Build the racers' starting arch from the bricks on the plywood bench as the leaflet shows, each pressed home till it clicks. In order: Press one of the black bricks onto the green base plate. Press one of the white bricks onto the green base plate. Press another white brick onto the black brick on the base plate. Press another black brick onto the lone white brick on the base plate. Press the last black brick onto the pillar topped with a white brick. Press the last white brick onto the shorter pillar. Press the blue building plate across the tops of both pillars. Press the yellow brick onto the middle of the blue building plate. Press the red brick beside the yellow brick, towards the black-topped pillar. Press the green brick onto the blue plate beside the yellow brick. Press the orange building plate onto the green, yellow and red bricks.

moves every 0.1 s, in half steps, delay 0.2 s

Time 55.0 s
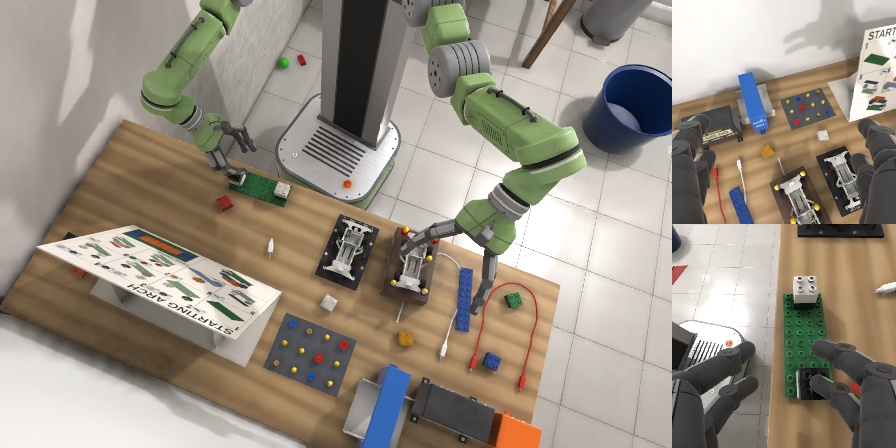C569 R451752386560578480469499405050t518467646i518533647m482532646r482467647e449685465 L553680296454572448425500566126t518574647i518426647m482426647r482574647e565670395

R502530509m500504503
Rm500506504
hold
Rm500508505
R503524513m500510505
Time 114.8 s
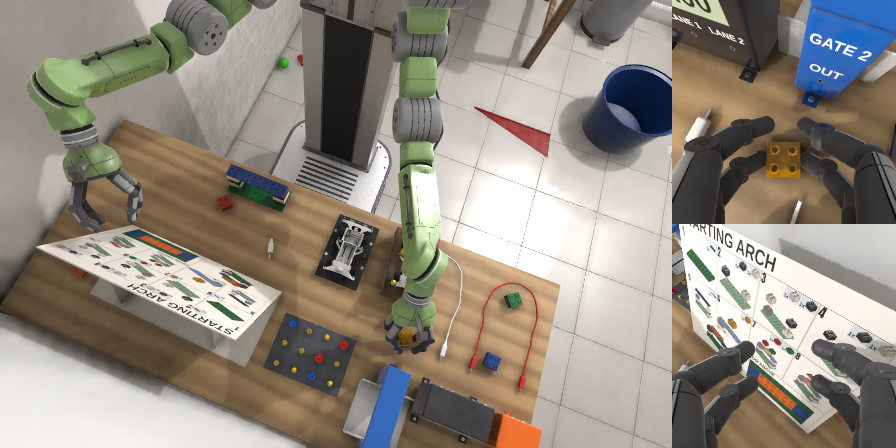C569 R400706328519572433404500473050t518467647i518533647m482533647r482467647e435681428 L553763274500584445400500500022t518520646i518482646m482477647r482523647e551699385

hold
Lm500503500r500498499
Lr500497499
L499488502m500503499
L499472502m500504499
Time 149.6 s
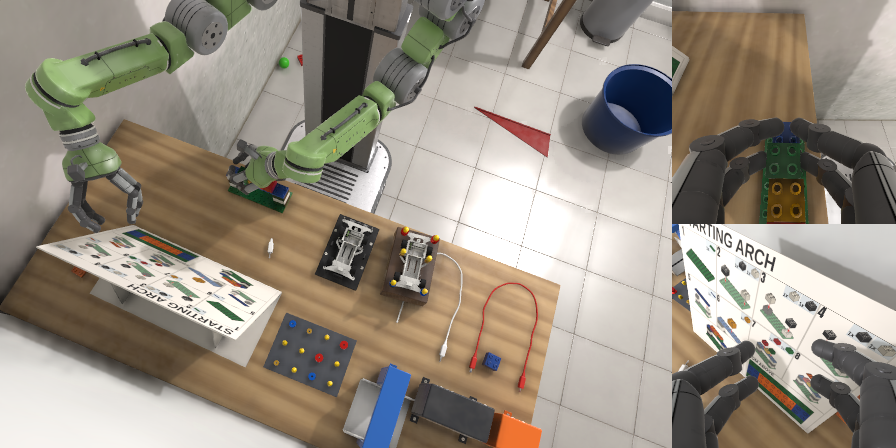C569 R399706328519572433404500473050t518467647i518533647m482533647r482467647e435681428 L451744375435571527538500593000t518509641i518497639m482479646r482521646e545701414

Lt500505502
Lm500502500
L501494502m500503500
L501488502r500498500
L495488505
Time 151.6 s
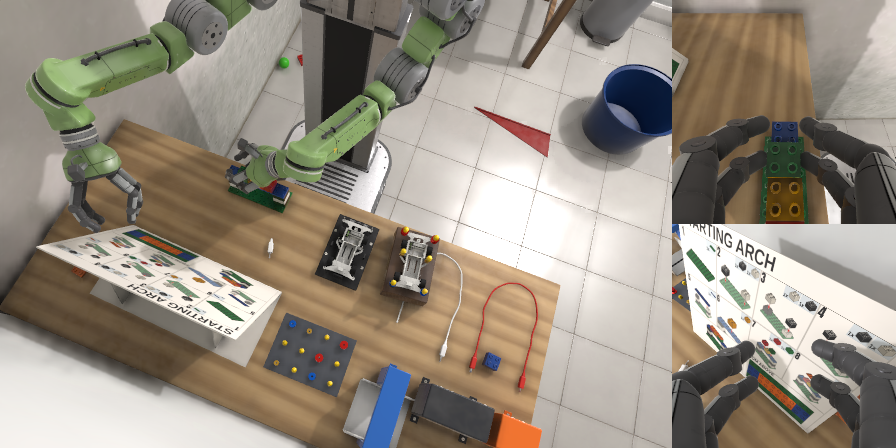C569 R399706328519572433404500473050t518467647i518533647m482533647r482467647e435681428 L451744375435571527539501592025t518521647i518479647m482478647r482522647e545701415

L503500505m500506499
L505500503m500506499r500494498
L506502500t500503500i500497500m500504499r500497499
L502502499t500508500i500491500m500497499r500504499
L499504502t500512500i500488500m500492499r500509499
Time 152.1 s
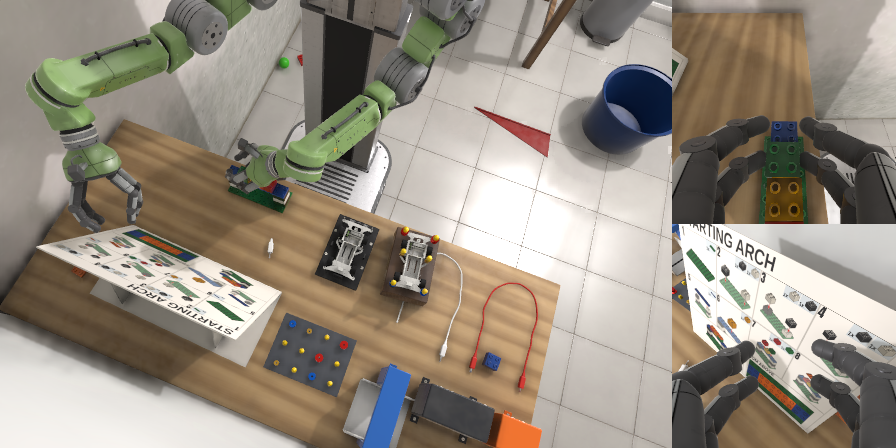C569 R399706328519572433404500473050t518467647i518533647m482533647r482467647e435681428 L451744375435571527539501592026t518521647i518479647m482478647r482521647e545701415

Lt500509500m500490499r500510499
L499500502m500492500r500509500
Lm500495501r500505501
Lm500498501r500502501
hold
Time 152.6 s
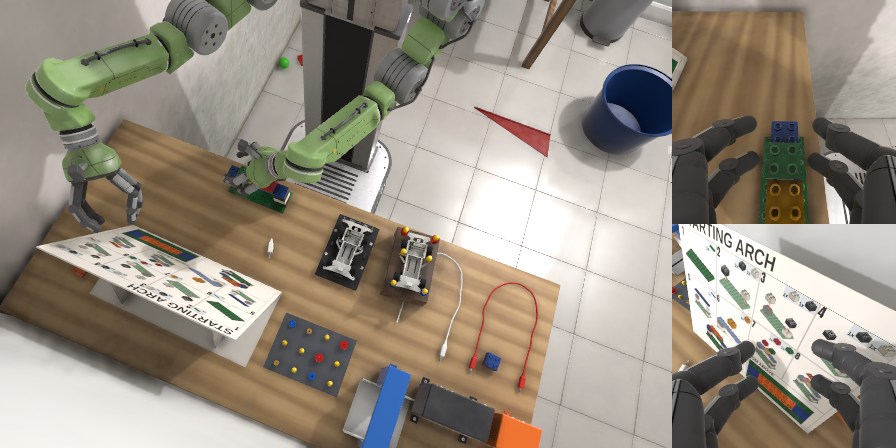C569 R399706328519572433404500473050t518467647i518533647m482533647r482467647e435681428 L451745375435571527539501592049t518533647i518467647m482468646r482532646e545701415

hold
L502496499502500501500t500494500i500506500m500505500r500495500
L504494499t500488500i500511500m500511500r500489500
Lt500496499i500505499m500505499r500495499
Lt500486496i500521494m500521494r500479494
Lt500497500i500503500m500503500r500497500
Li500502501m500498501r500501501
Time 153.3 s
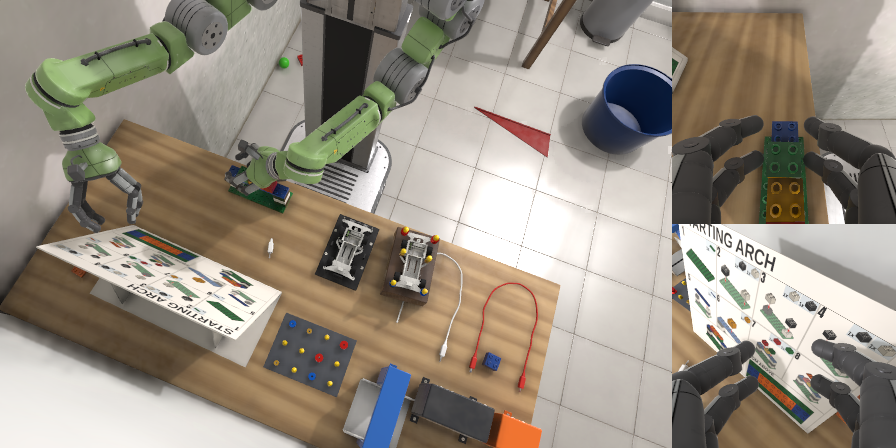C569 R399706328519572433404500473050t518467647i518533647m482533647r482467647e435681428 L451744375435571527539500592034t518524647i518474647m482474646r482526646e545701415

L502498501t500495498i500508497m500513496r500486496
Lt500483492i500524489m500528488r500472488
hold
Lt500508504i500489505m500500502r500500502
L501498502i500482508
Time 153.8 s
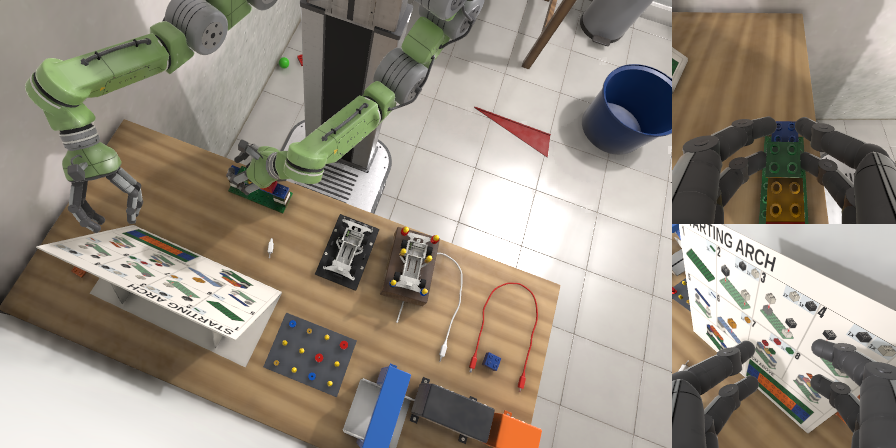C569 R399706328519572433404500473050t518467647i518533647m482533647r482467647e435681428 L451744375435571527539500592007t518513643i518490642m482479645r482521645e545701415

L501492502t500511505
L501488502
L495490505m500502500
L490496508498498499500m500503499r500498499
L492498506
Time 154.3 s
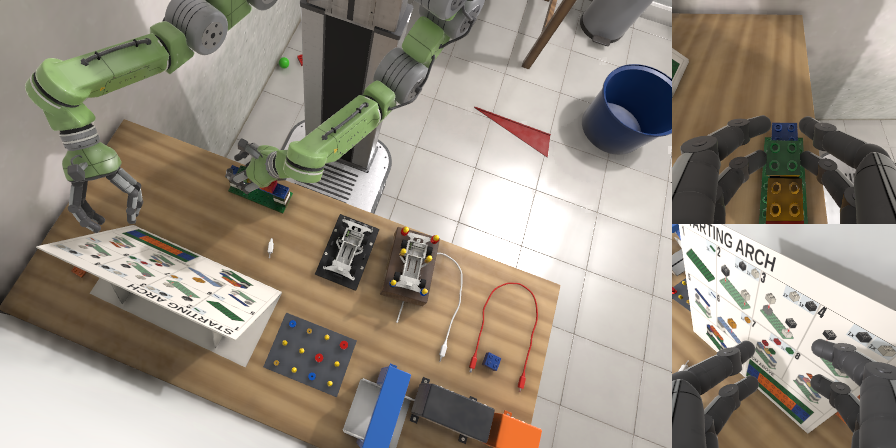C569 R399706328519572433404500473050t518467647i518533647m482533647r482467647e435681428 L451743375435571527539500592025t518521647i518480647m482477648r482523648e545701415

Lm500503499r500497499
Lm500503499r500497499
hold
L504500501m500504499r500496499
L509500498
L514502495
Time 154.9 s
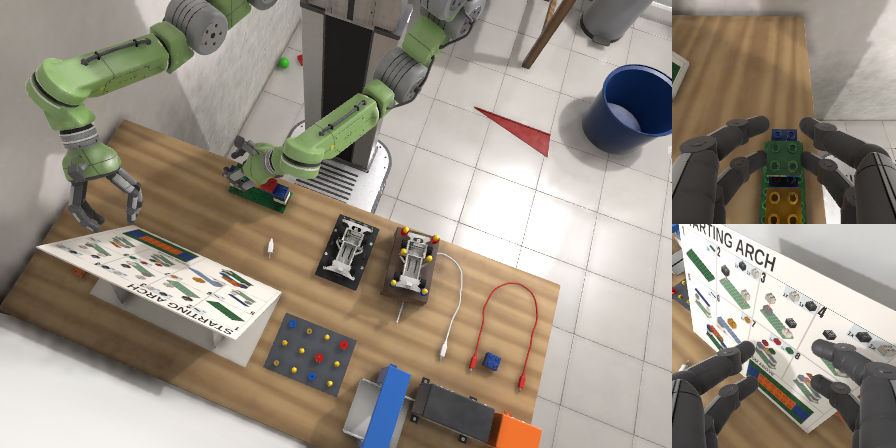C569 R399706328519572433404500473050t518467647i518533647m482533647r482467647e435681428 L450742376435571526538501593026t518521647i518479647m482478647r482523647e544701415

L511504497m500504498r500496498
L508504500
L504504501r500495498
L502504501m500504499
L500502500m500505499
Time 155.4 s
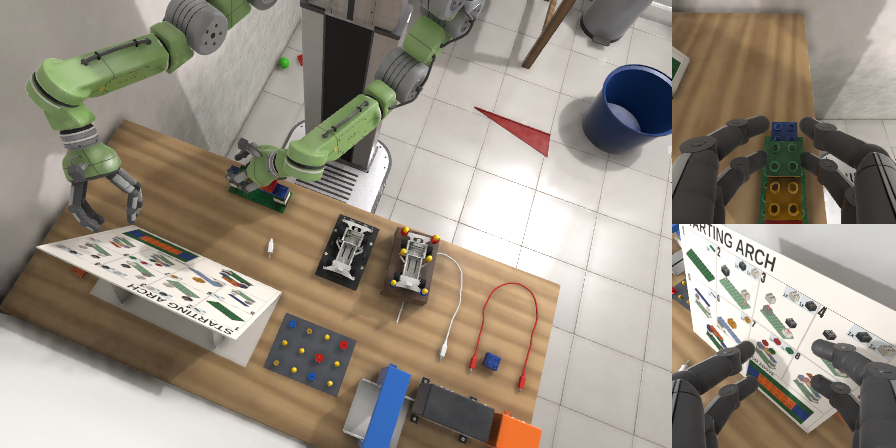C569 R399706328519572433404500473050t518467647i518533647m482533647r482467647e435681428 L452743375435571526538501593026t518521647i518479647m482478647r482522647e545701415

L500500500r500495499
L501500502
L503500505
L505500503r500494499
L506500500t500503500i500497500m500503499r500497499
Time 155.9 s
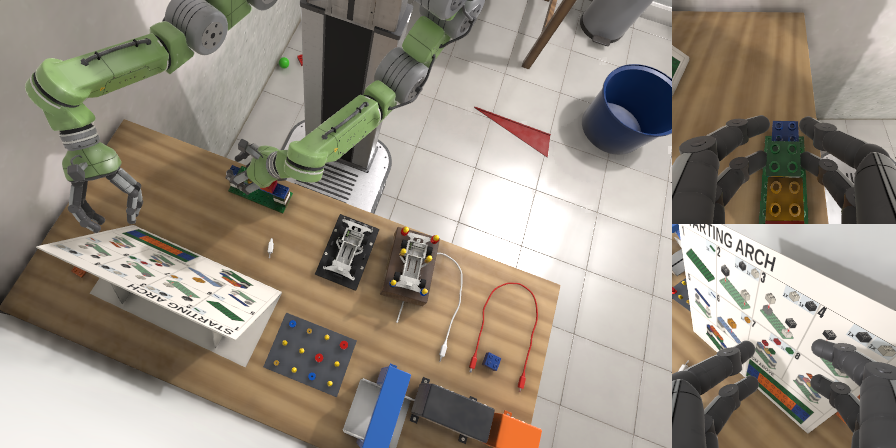C569 R399706328519572433404500473050t518467647i518533647m482533647r482467647e435681428 L452744375435571526538501593026t518521647i518479647m482478646r482522646e545701415

L502502499t500509500i500491500m500496499r500504499
Lt500512500i500488500m500491500r500509500
L499502502t500509500i500491500m500489500r500510500
hold
L499500502m500496500
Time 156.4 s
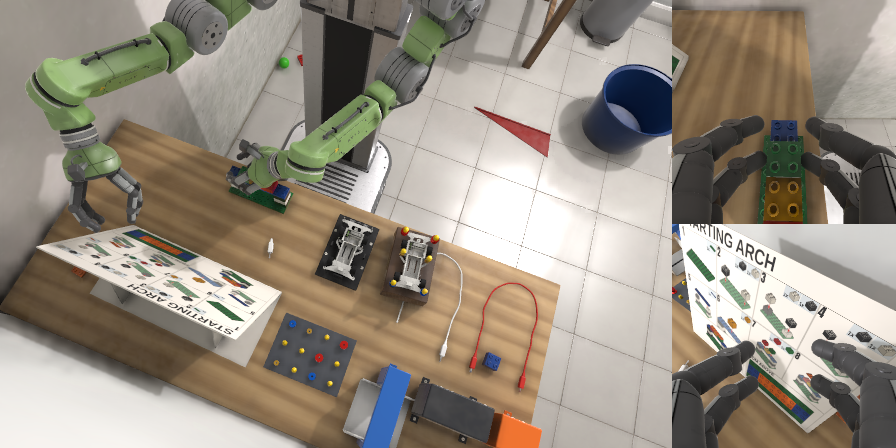C569 R399706328519572433404500473050t518467647i518533647m482533647r482467647e435681428 L452744375435571526538501593040t518529647i518472647m482475646r482525646e545701415

hold
hold
hold
L502476501
L503458505501498498500
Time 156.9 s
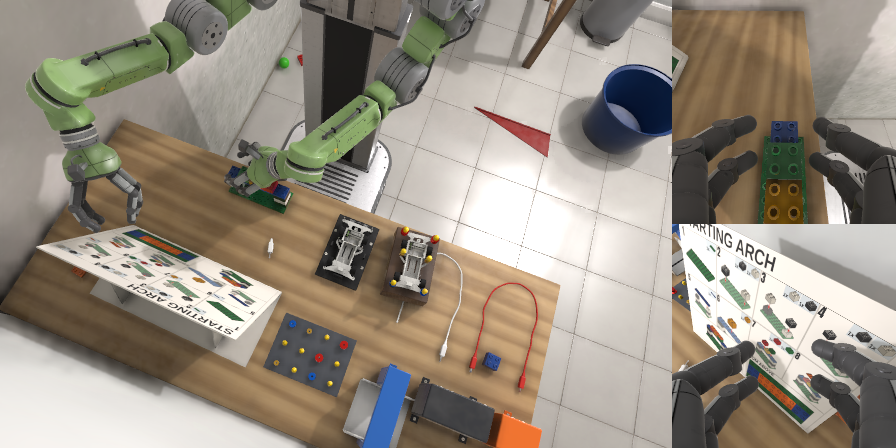C569 R399706328519572433404500473050t518467647i518533647m482533647r482467647e435681428 L452745375435571526538501593049t518533647i518467647m482467646r482533646e545701415

L507466519
L514486533
L517498536
L516502533
L509508519
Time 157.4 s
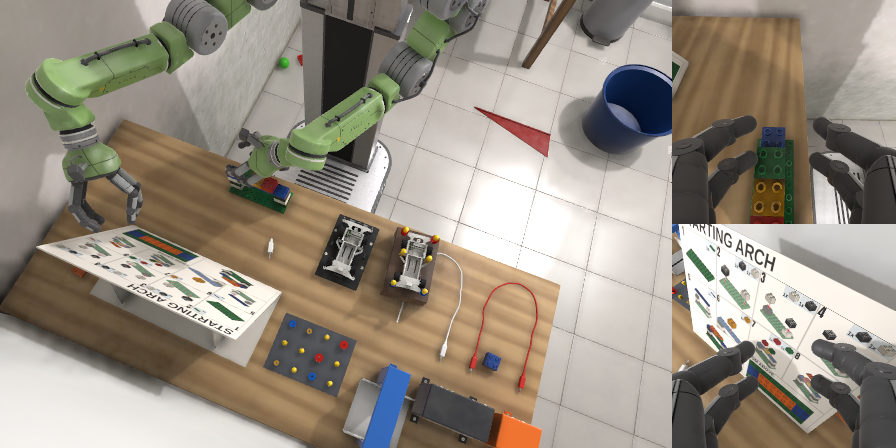C569 R399706328519572433404500473050t518467647i518533647m482533647r482467647e435681428 L453739379435572526537500593049t518533647i518467647m482467646r482533646e547699418

L504512507
L502516501
L500520500
L501526502m500499501
L503530505m500498502
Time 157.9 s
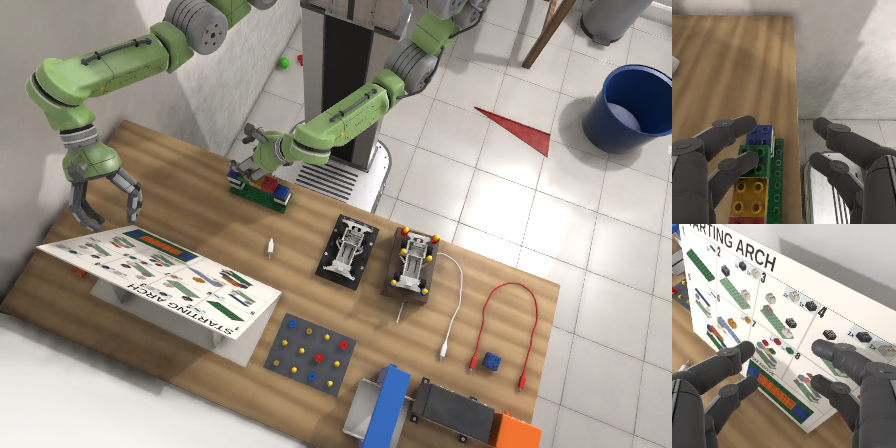C569 R400706328519572433404500473050t518467647i518533647m482533647r482467647e435681427 L455741382435571525537501593050t518533647i518467647m482468646r482533646e550700421

L505528505m500496503
hold
Lm500494504
Lm500493504
R498500501t500503500i500497500m500497500r500503500 L504524507m500492504
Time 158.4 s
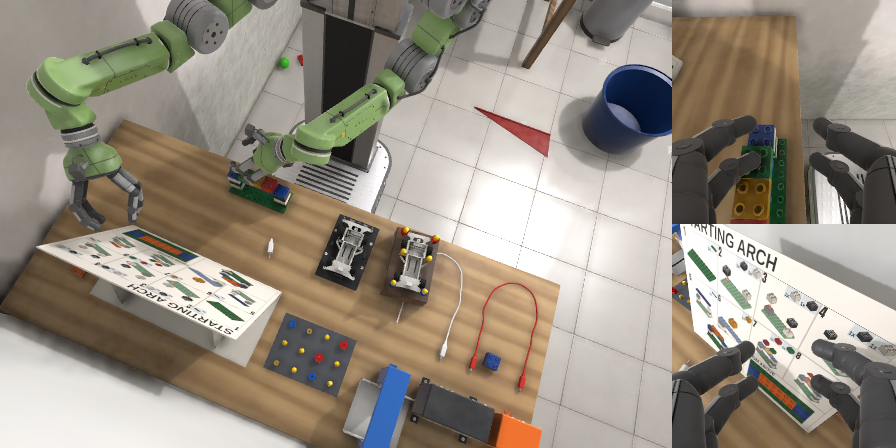C569 R400706328519572433404500473050t518467647i518533647m482533647r482467647e435681427 L454742382434571524537503593050t518533647i518467647m482471644r482533646e550701421

R486500515498504499500t500509500i500491500m500492500r500508500 L504508507m500491504
R469500531496510499500t500512500i500488500m500488500r500512500 L505490505m500490504
R450504547494516498500t500512500i500487500m500488500r500512500 L503480503
R435506557492522498500t500513500i500487500m500488500r500512500 L500474500m500496501
R422514554490528497500t500511500i500489500m500488500r500512500 L503472490502498501500m500502499
R411524538490530499500t500509497i500487496m500488496r500512496e498508516 L508470477502492501500m500505498e494500492
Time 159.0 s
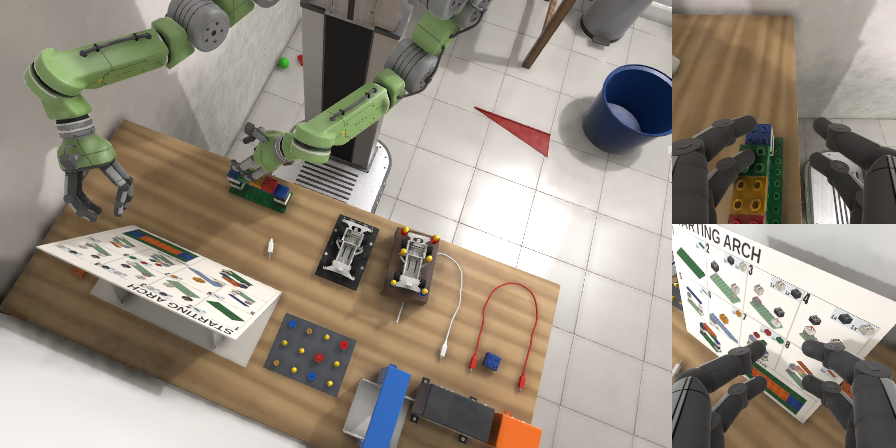C569 R393707334515570430402500479028t518478647i518522647m482523647r482477647e435683432 L455739382435572525537501593050t518533647i518467647m482462649r482533646e550700421

R410538503489532501500t500502500i500498500m500498500r500502500 L513480450500484500500
R415548471489530501500t500502499i500497499m500498499r500502499 L516492426500476500500
R426556451491526502500t500511496i500485494m500485494r500515494 L518500410500470500500
R442560445491522502500t500500501i500501501m500500501r500500501 L519500404500468500500
R460564450493518502500t500502499i500496498m500496499r500504499 L522500402501468498500
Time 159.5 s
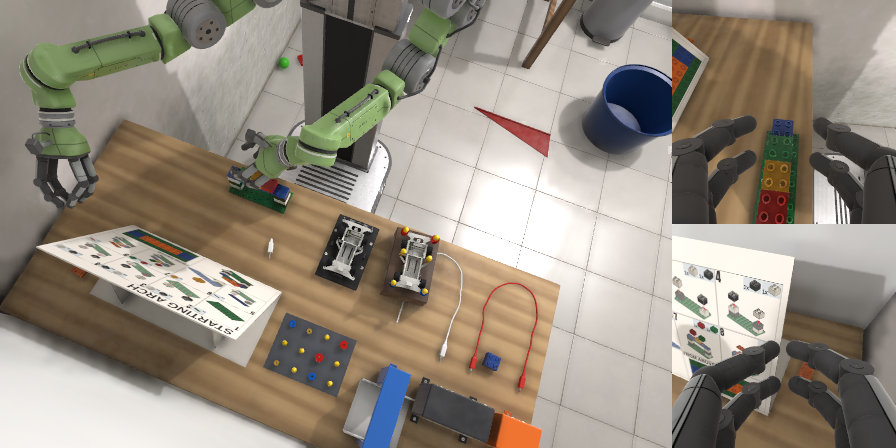C569 R369715339496563422400501506005t518489646i518510646m482512646r482488646e431687435 L457734372433571519527500596050t518533647i518467647m482466647r482533646e549699419

R473564462495514503500t500496502i500505502m500504503r500495503 L523500405498468499500
R485566477497510503500t500497501 L522510419498472499500
R495572488 L518520434498476499500
R501574496 L510524453498484499500
R502572499m500501500 L508522471498490499500
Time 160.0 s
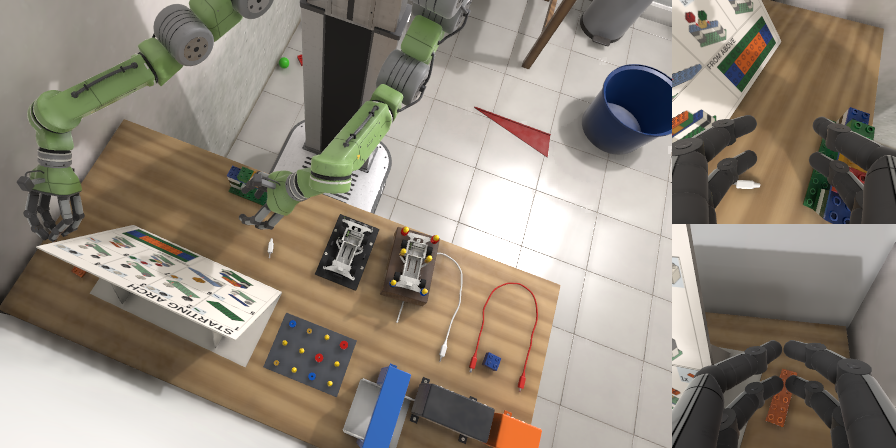C569 R358732327484559421402501520003t518490646i518509646m482509646r482490646e426691428 L462735346430572500499499600050t518533647i518467647m482466647r482533646e545699412

R504564501 L506514487498494499500
R504552501 L503504497
R504540501
R502526501
R503514503
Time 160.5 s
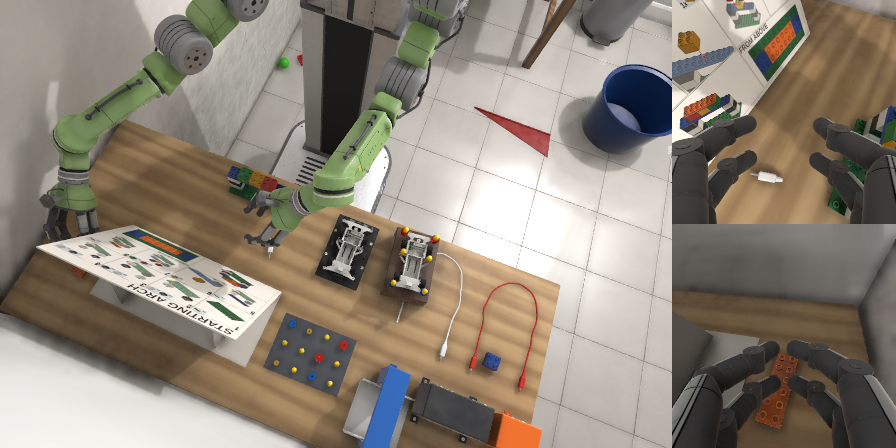C569 R357751327484559421402500521006t518489647i518511647m482511647r482489647e424696426 L464740338431572493490500599050t518533647i518467647m482466647r482533646e544701410

hold
hold
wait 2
R502498501
R502504501
R502514499
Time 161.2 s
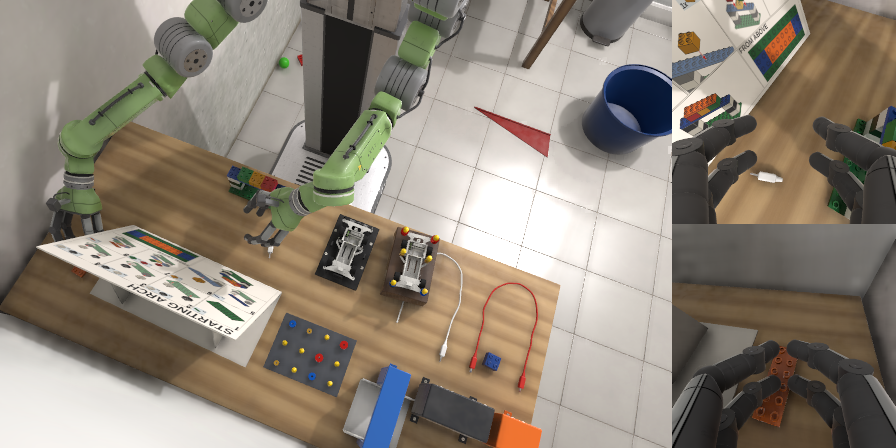C569 R357755327483559421402500521006t518489647i518511647m482511647r482489647e424697426 L463740338431572493490500599050t518533647i518467647m482466647r482533646e544701410

R502520501
R502524501
R500520500
R502514501
R503512503
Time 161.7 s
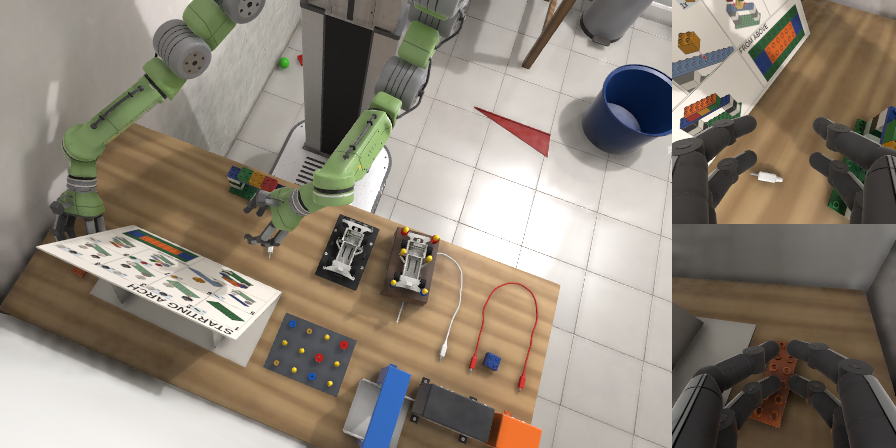C569 R357759327483559421402500521006t518489647i518511647m482511647r482489647e423698425 L463740338431572493490500599050t518533647i518467647m482466647r482533646e544701410

R501508502
R503504505
R507504514
R510504525
R513504537
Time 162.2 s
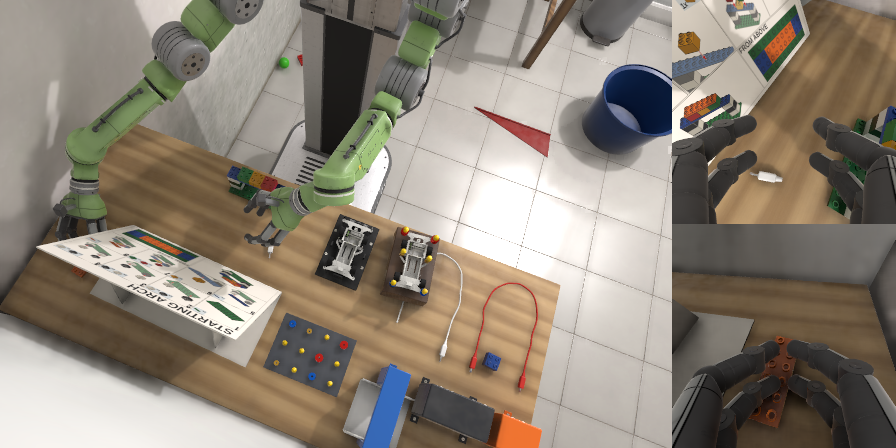C569 R357762327483559421402500521006t518489647i518511647m482511647r482489647e422699424 L464740338431572493490500599050t518533647i518467647m482466647r482533646e544701410

R515504545
R517504554
R520504557
R520504557
R520504557
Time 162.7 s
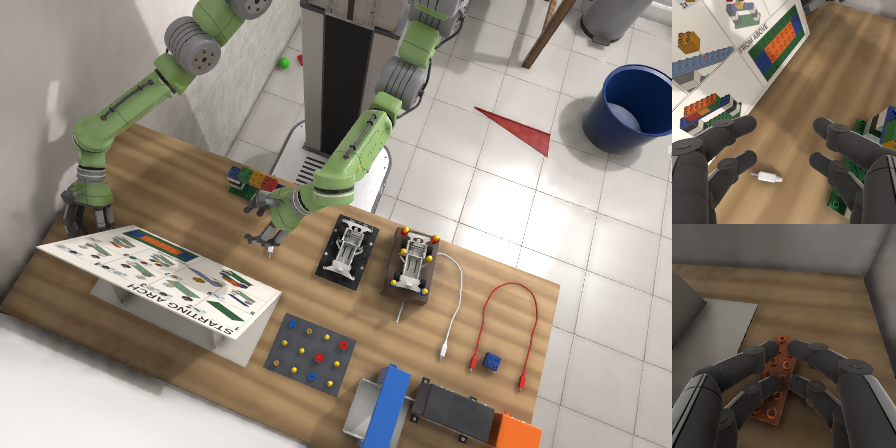C569 R360762336483559421402500521006t518489647i518511647m482511647r482489647e428702432 L464740338431572493490500599050t518533647i518467647m482466647r482533646e544701410

R518504557
R520506557
R519506559r500499500
R519506559
R518504558r500499500
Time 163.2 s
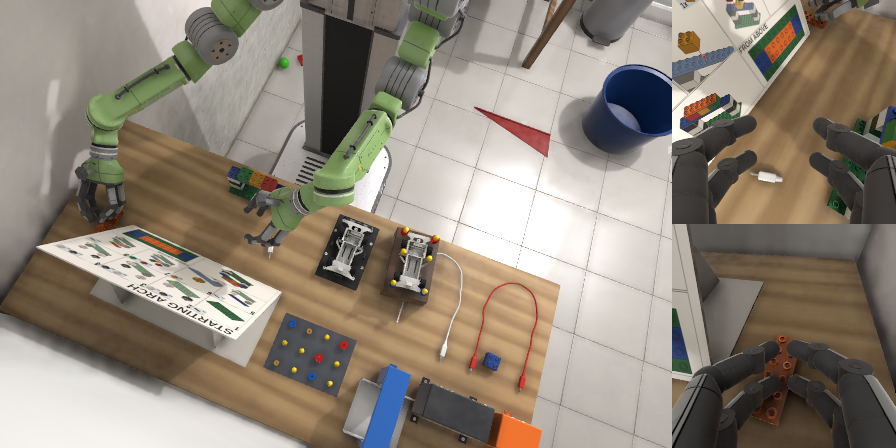C569 R364762350483558421402500521006t518489647i518511647m482511647r482489647e437705442 L464740338431572493490500599050t518533647i518467647m482466647r482533646e544701410

R517504554
R517504546
R513504537
R509504527
R508502517r500498501
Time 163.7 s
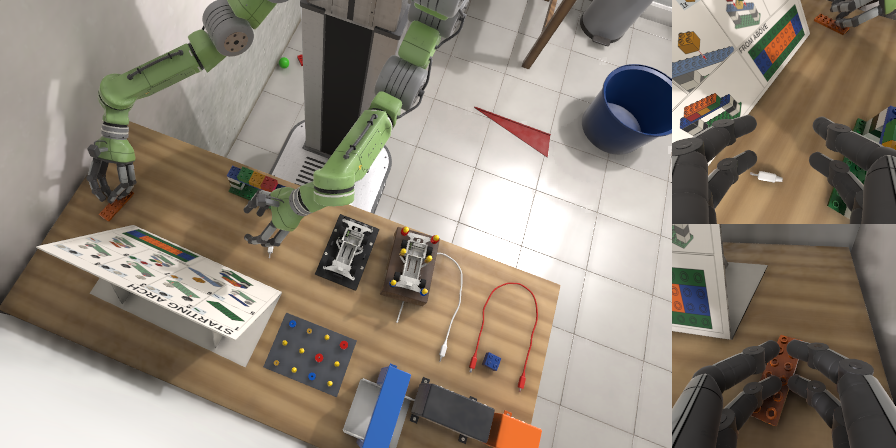C569 R369762364483558421402500521006t518489647i518511647m482511647r482490646e445706449 L464740338431572493490500599050t518533647i518467647m482466647r482533646e544701410

R504498507
R501490502t500499500i500501500m500501500r500497501
R501478502r500497501
R501468502i500501500r500499500
R503462505
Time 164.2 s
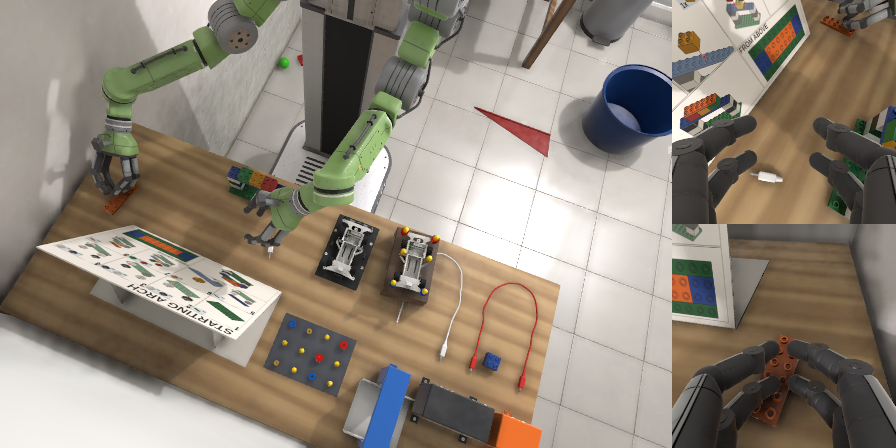C569 R370761368483559421402500521006t518489647i518511647m482511647r482488647e447706451 L463740338431572493490500599050t518533647i518467647m482466647r482533646e544701410

R503470505r500501500
hold
hold
R500498500
hold
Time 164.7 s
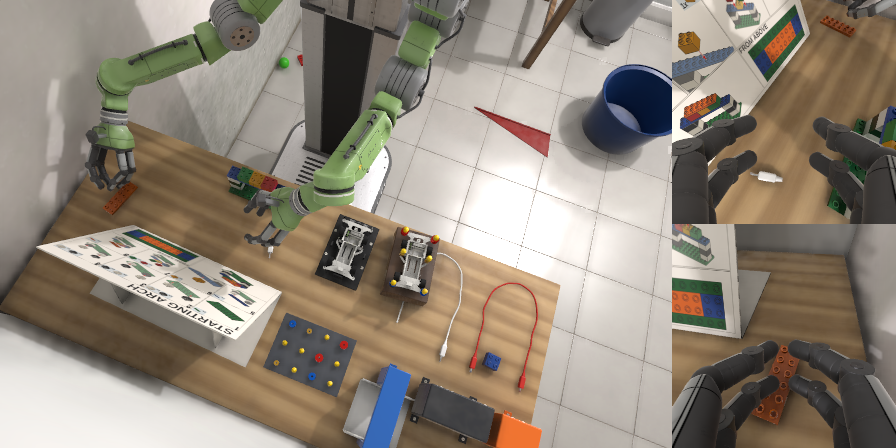C569 R370754368483559421402500521008t518488647i518512647m482512647r482488647e448704451 L464740338431572493490500599050t518533647i518467647m482466647r482533646e544701410

R504490493t500495500i500506500m500506500r500495500
R508474477t500489500i500511500m500511500r500489500
R512470462t500484500i500516500m500516500r500484500
R514478454t500484500i500517500m500517500r500483500
R512490462t500489500
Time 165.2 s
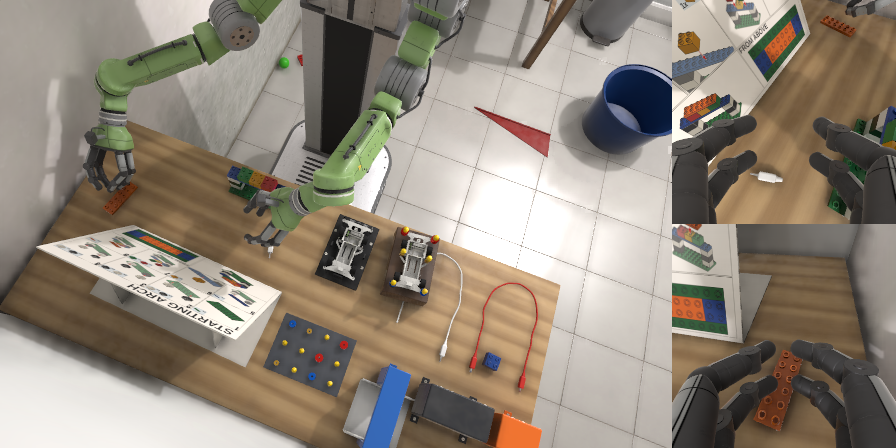C569 R370752366483559421402500521017t518483647i518516647m482516647r482484647e448704451 L463740338431572493490500599050t518533647i518467647m482466647r482533646e544701410

hold
R501496498
R501496502
hold
Rt500498500i500502500m500502500r500498500
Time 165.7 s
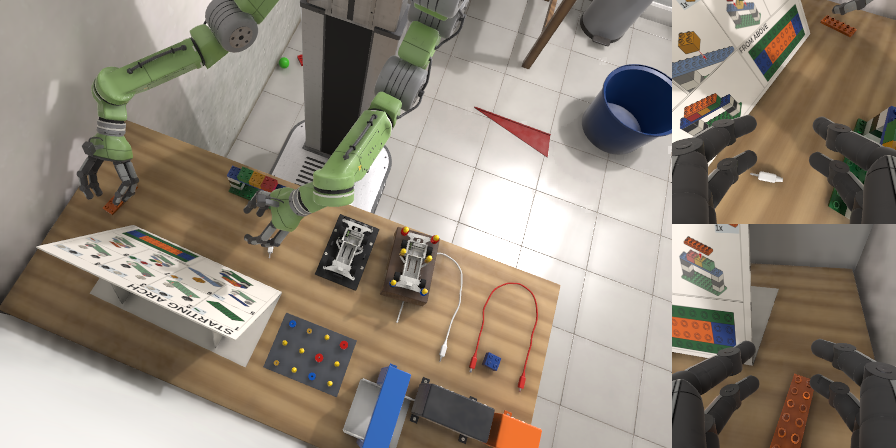C569 R372749358483559421402500521050t518467647i518533647m482533647r482467647e447703449 L464740338431572493490500599050t518533647i518467647m482466647r482533646e544701410

Rt500488503i500512503m500512503r500488503
Rt500476503i500526503m500526503r500473503
Rt500464500i500534500m500535500r500465500
Rt500474498i500530497m500529497r500471497
Rt500483497r500483496
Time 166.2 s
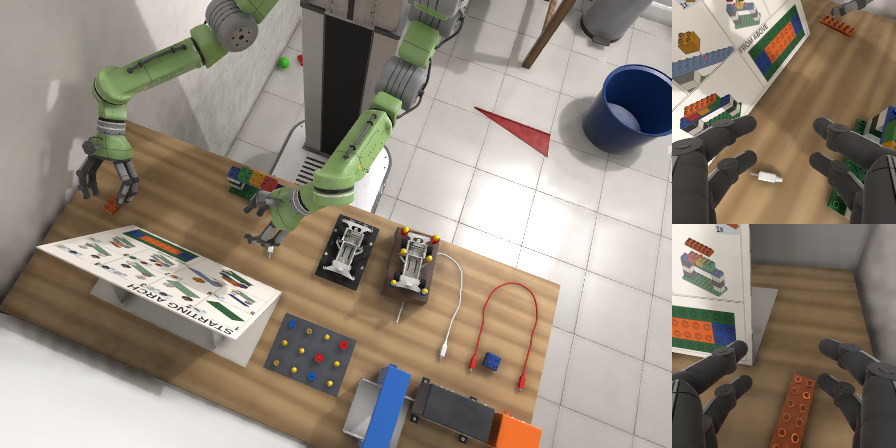C569 R372749358483559421402500521073t518455650i518544649m482545650r482455650e447703449 L464740338431572493490500599050t518533647i518467647m482466647r482533646e544701410

Rt500492498i500508498
Rm500503499
Rt500499500
R502498501502500499500t500510500i500495500m500495500r500505500 L502492494500496500500
R499498502507502498500t500514500i500489500m500489500r500511500 L501480480500490500500
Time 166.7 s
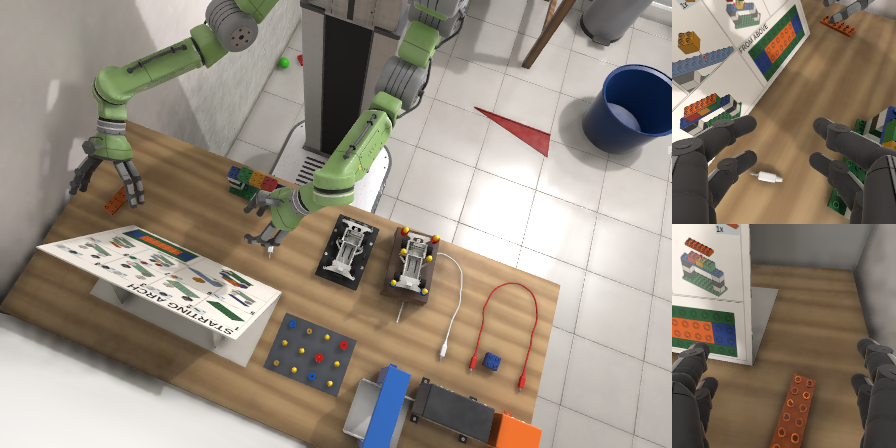C569 R372749358483559421402500521126t518425647i518574647m482573647r482426647e447703449 L464740338431572493490500599050t518533647i518467647m482466647r482533646e544701410

R499498502515506498500t500511499i500489500m500489500r500512500 L500466463500484500500
R501500502522508495500t500508499i500489499m500490499r500511499 L499454448500478500500
R501500504524510494500t500506500i500489500m500490500r500511500 L500446436500472500500
R499498504527510493500t500505500i500489500m500489500r500512500 L500440430500470500500
R498500506529512491500t500505500i500488500m500488500r500512500 L499436427500468500500
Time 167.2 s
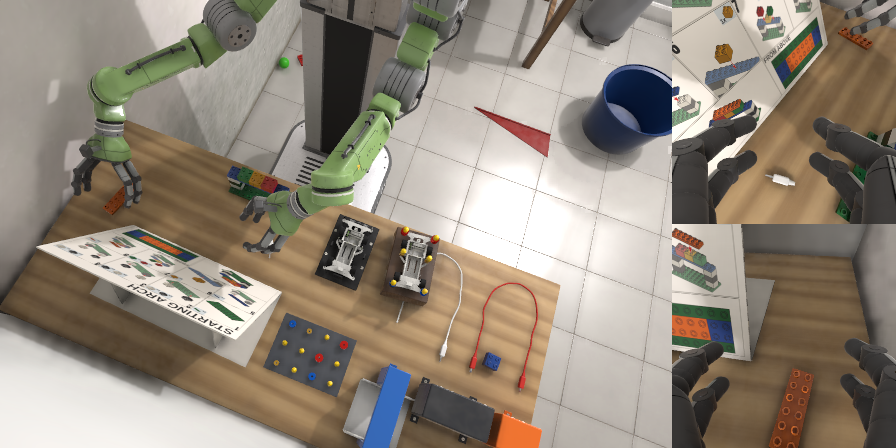C569 R372749359482567428403500524106t518439647i518561647m482561647r482440647e446701448 L463733330432572485479500598050t518533647i518467647m482466647r482533646e542699406

R498502506529512491500t500506499i500489498m500489499r500512497 L497434425498468499500
R499504504529512491500t500507500i500489494m500489494r500512492 L498440431498470499500
R497506505530512489500t500508500i500488488m500488489r500513487 L499446442498474499500
R498506506528510489500t500509498i500487486m500487485r500512487 L502458455500478500500
R498508506528510489500t500509494i500494492m500491489r500504493 L502468468500484500500
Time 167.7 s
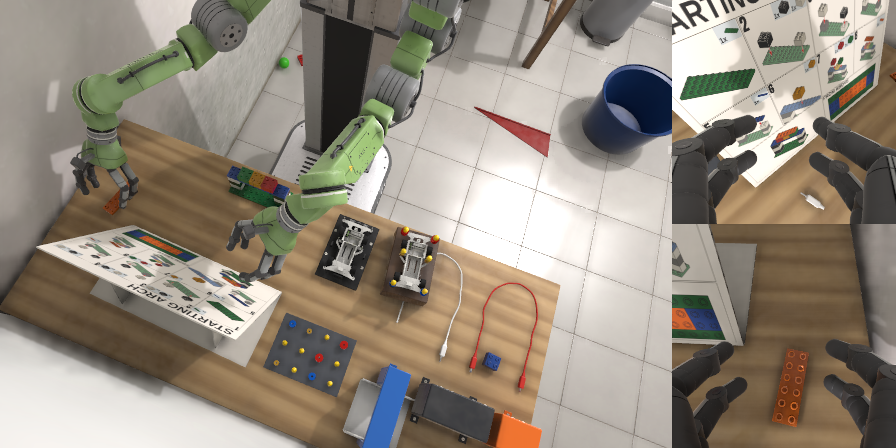C569 R371751360482585450406500535079t518449646i518543645m482544645r482458644e441695442 L463717310439572467452500588050t518533647i518467647m482466647r482533646e537692396

R498512506528512489500t500509491i500497495m500497494r500503496 L501480480498490499500
R498514506528512487500t500510488i500498498m500499498
R498514506526510486500t500511493i500497498m500497499r500503498
R496516507526510486500t500511499i500486494m500486495r500513495 L501498502
R498516506524510488500t500498501i500499500m500499500r500501500
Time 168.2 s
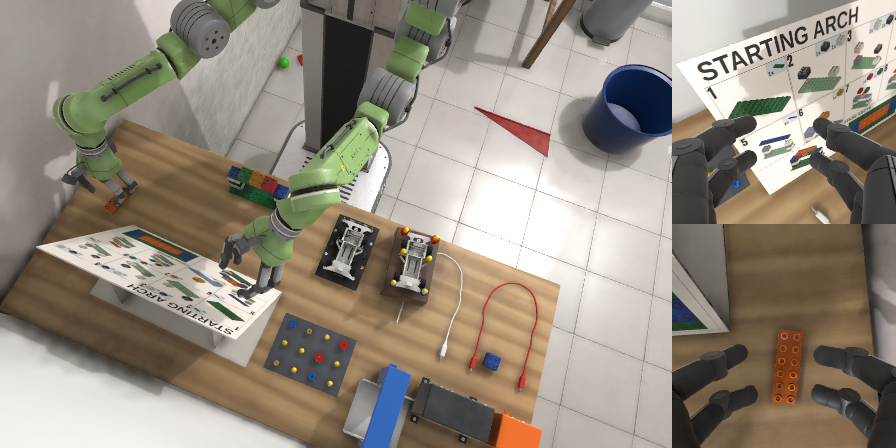C569 R370755362488596475410500544051t518464637i518531631m482531631r482469631e433689432 L463710301444572459441500581050t518533647i518467647m482466647r482533646e534688391

R499514504522510489500t500498496i500503501m500503501r500497501e467490460 Le499498498
R501512504517508490500t500499496i500503501m500503501r500497501
R501508504512506493500t500502496i500503501m500504501r500496501
R501504504507502496500
Rt500500499r500498501
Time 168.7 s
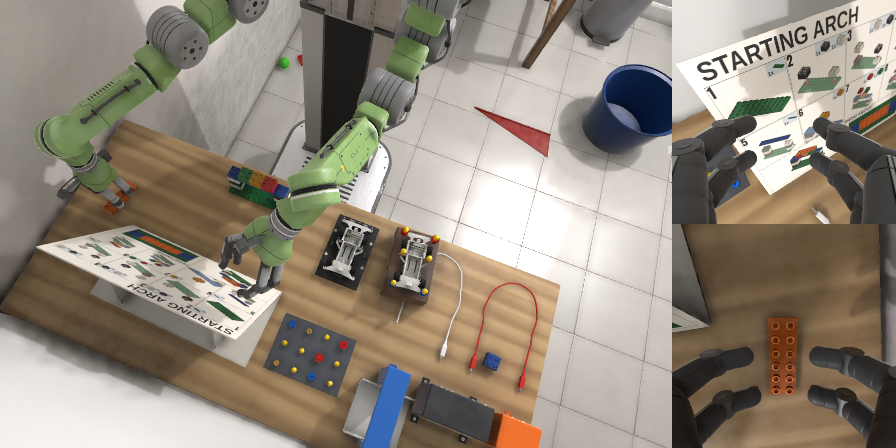C569 R370760364498600497415500552043t518469632i518528630m482528630r482472630e424685421 L462710301444572459441500581050t518533647i518467647m482466647r482533646e534688391

R501498502
Ri500501500
hold
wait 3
R504498501
hold
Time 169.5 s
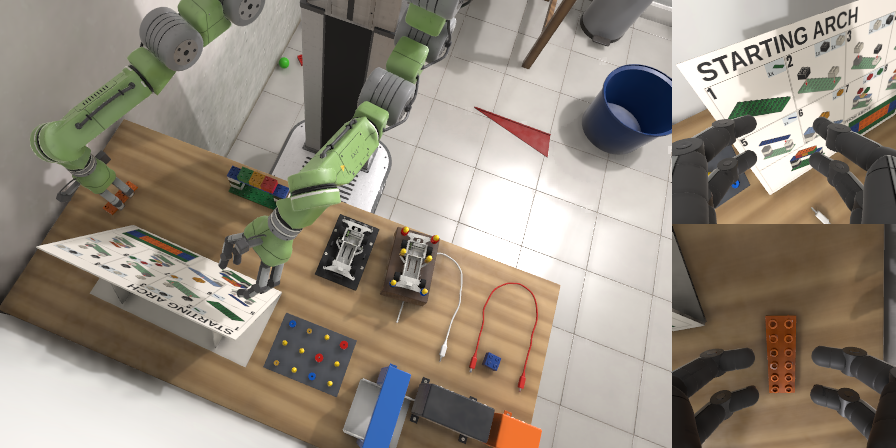C569 R369760364500600500415500553044t518470630i518530631m482530630r482470631e422684419 L462710301444572459441500581050t518533647i518467647m482466647r482533646e534688391

hold
hold
R508510508500502500500
R514524516
R513534514500502500500
R507536506
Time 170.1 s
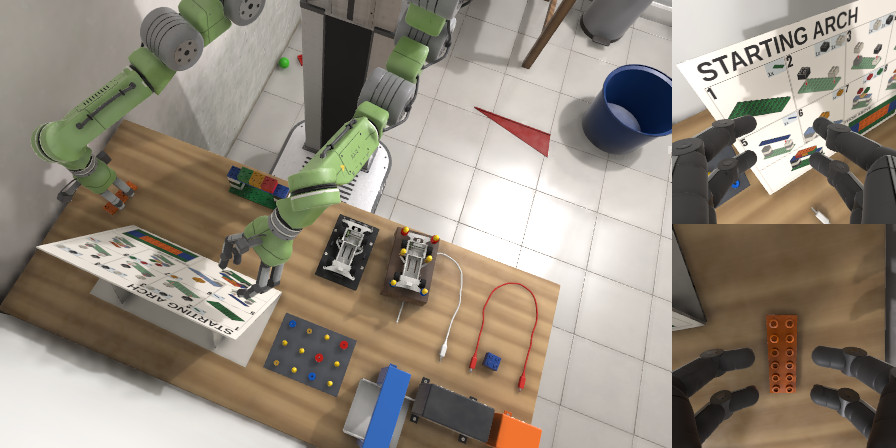C569 R370761365500600500415500553044t518470630i518530631m482530630r482470631e423684420 L462710301444572459441500581050t518533647i518467647m482466647r482533646e534688391

R503532503
R503522503t500504500i500497500m500497500r500503500 L502500501
R502512501t500506500i500491500m500492500r500509500
R502504501i500493500m500490500r500505500
Rt500503500i500495500m500495500r500505500
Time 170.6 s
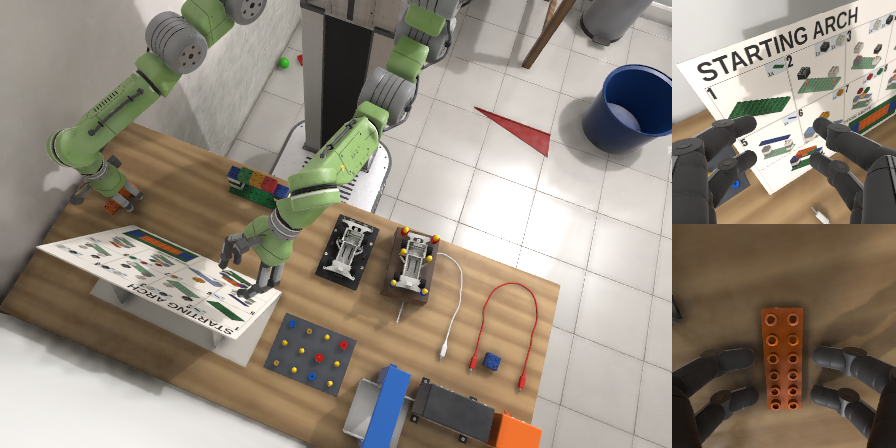C569 R372770367501600500416500554043t518471630i518530631m482530630r482470631e424688420 L462710301444572459441500581050t518533647i518467647m482466647r482533646e534688391

Rt500502500i500496500m500495500r500505500
hold
Rt500503500i500497500m500499500r500499500
Rt500504500i500501500r500499500
Rt500505497i500490495m500489495r500511495
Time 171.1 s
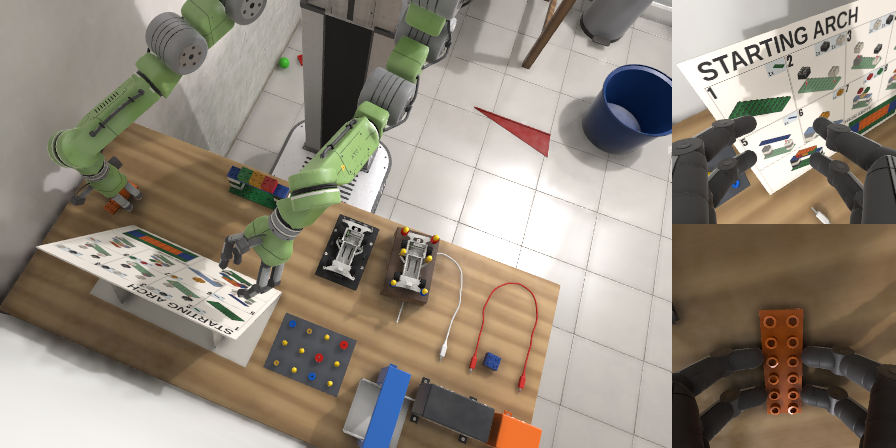C569 R372771367500600500416500554028t518477631i518521631m482522631r482477631e424688420 L463710301444572459441500581050t518533647i518467647m482466647r482533646e534688391

Rt500511494i500480489m500480489r500522489
R502492501t500513492i500476486m500477486r500524486
R502484501t500512494i500480489m500480489r500521489
R504470501499498502500t500510494i500482490m500481490r500520490
R512458501500494500500t500509495i500483492m500483492r500518492
R527450501500486500500t500508495i500485493m500485492r500516492
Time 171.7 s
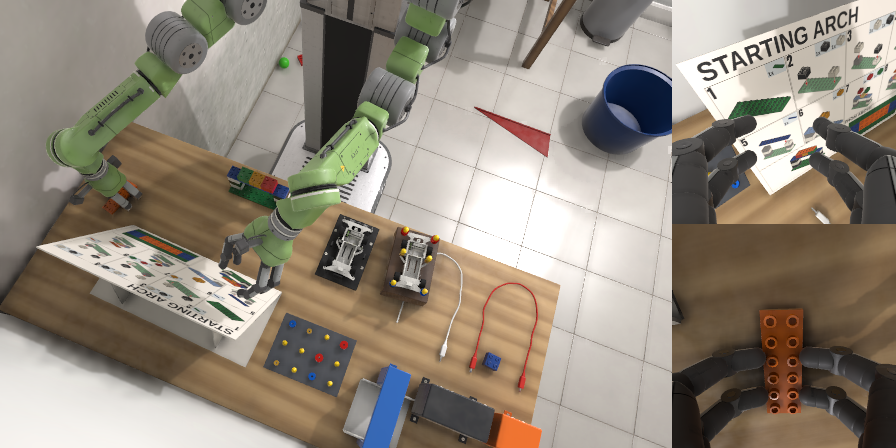C569 R372768366500600500416500554026t518478630i518520630m482520630r482479630e424688420 L462710301444572459441500581050t518533647i518467647m482466647r482533646e534688391

R540446498500478500500t500507496i500487494m500486493r500515493
R552452497500470500500i500488494m500488494r500514493
R559458495500466500500t500506497i500489495m500489495r500513494
R563464496501464498500i500490496r500512495
R563470496501464498500t500505497i500491496m500490496r500511495
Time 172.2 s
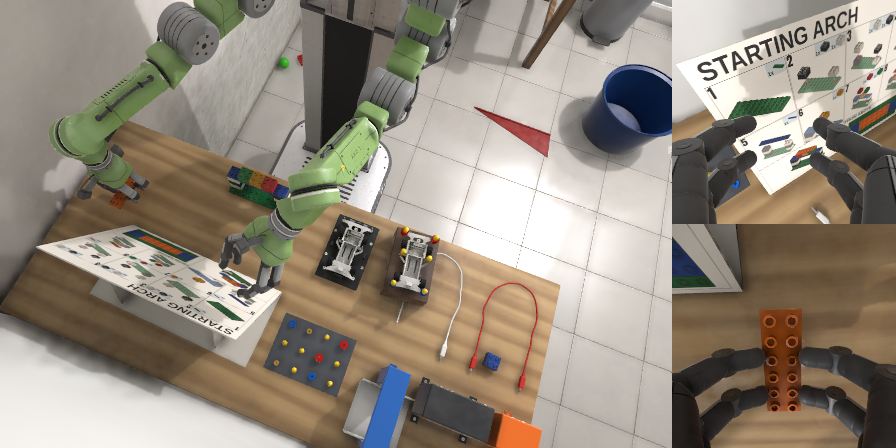C569 R381756366499600499407500537026t518478630i518520630m482520630r482479631e430685424 L463710301444572459441500581050t518533647i518467647m482466647r482533646e534688391

R563476496501464498500
R565478497501464498500
R563480498502464499500i500492497m500491496
R562484500502464501500t500504498r500510496
R562486500500464500500
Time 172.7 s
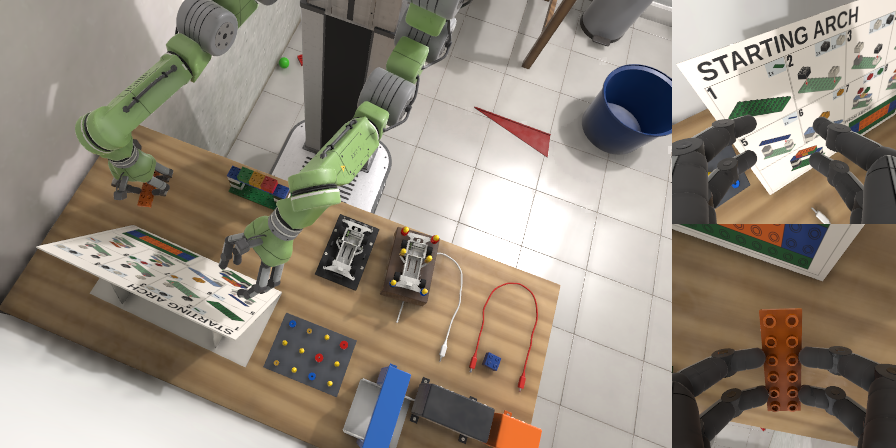C569 R398749364500600500400500504026t518478630i518520630m482520630r482479631e440684429 L463710301444572459441500581050t518533647i518467647m482466647r482533646e534688391

R564486500501464498500
R562488500501464498500
R563490498501464498500
R562492500501464498500
R562494502500464500500i500493497m500492496r500509496
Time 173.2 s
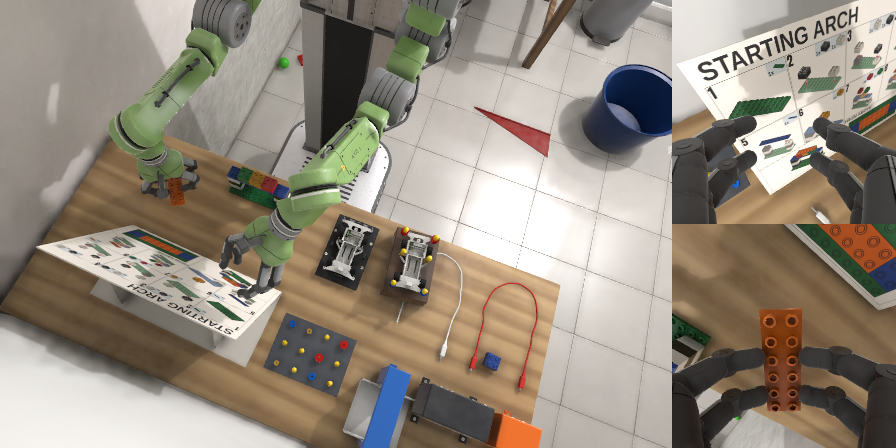C569 R415745364500600500404500470026t518478630i518520630m482520630r482479631e447683434 L463710301444572459441500581050t518533647i518467647m482466647r482533646e534688391

R562494502500464500500
R562496502501464498500
R562496502501464498500
R562498502500464500500
R562498502500464500500
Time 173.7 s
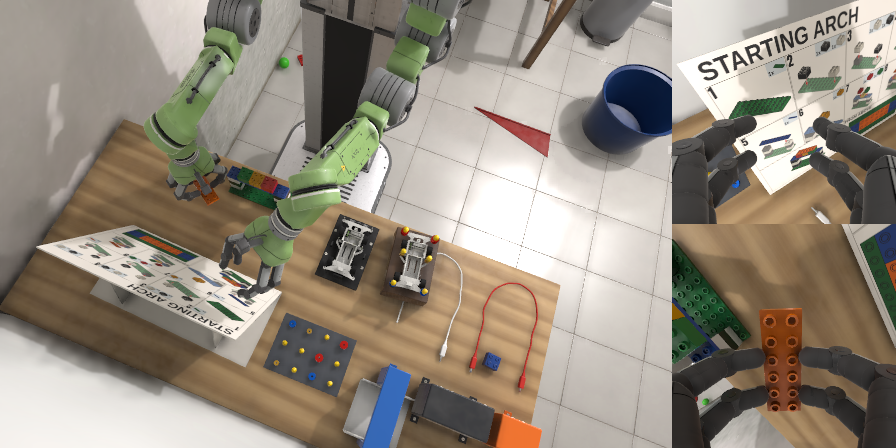C569 R431744364500600500420500440026t518478630i518520630m482520630r482479631e452686438 L463710301444572459441500581050t518533647i518467647m482466647r482533646e534688391

R561498504501464498500
R559498503501464498500
R557500503500466500500
R551500503500470500500
R545500504501474498500
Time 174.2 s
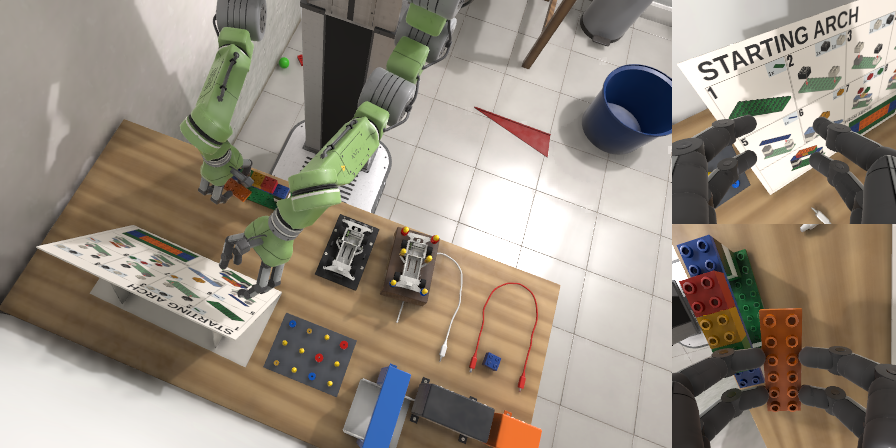C569 R447744364499600500445500417026t518478630i518520630m482520630r482479631e456688440 L463710301444572459441500581050t518533647i518467647m482466647r482533646e534688391

R534498503501480498500
R522498502500486500500
R512498503500492500500
hold
hold
